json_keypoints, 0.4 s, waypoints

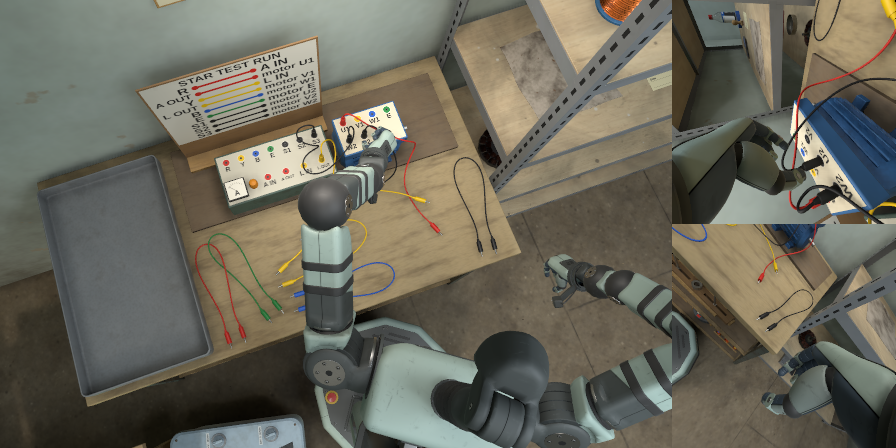R 383 -256 971, -29 -16 -94, 81 49 -33, 17, tips 13 19 104, 12 60 105, 6 36 62, -8 34 55. L 608 259 1025, 47 53 -71, -75 67 0, 19, tips 12 -18 104, 12 -64 105, 6 -36 62, -8 -34 55. Base. Camera 79 207 2268, 23 6 -97, 26 -97 0
{"right": {"points": [418.1, -237.3, 1084.2, 368.3, -265.2, 977.1, 398.2, -247.0, 964.8], "thumb": [12.7, 18.6, 104.4], "index": [12.4, 60.3, 105.0], "middle": [5.6, 36.2, 62.5], "ring": [-8.2, 33.9, 55.3]}, "left": {"points": [551.4, 195.4, 1109.7, 593.4, 271.7, 1024.9, 622.6, 245.6, 1025.0], "thumb": [12.3, -18.4, 104.2], "index": [12.5, -64.2, 104.9], "middle": [5.6, -36.1, 62.1], "ring": [-8.4, -33.9, 55.2]}, "base": [0.0, 0.0, 0.000]}

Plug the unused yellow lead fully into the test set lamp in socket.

{"right": {"points": [417.7, -237.6, 1084.2, 367.9, -265.5, 977.1, 397.8, -247.4, 964.9], "thumb": [12.9, 18.7, 104.4], "index": [12.3, 60.8, 105.0], "middle": [5.6, 36.3, 62.7], "ring": [-8.2, 34.7, 54.9]}, "left": {"points": [543.8, 186.7, 1124.1, 586.3, 262.6, 1039.2, 614.4, 237.5, 1039.3], "thumb": [12.5, -18.1, 104.2], "index": [12.5, -61.0, 104.9], "middle": [5.6, -36.1, 62.2], "ring": [-8.4, -33.5, 54.7]}, "base": [0.1, 0.0, 0.000]}
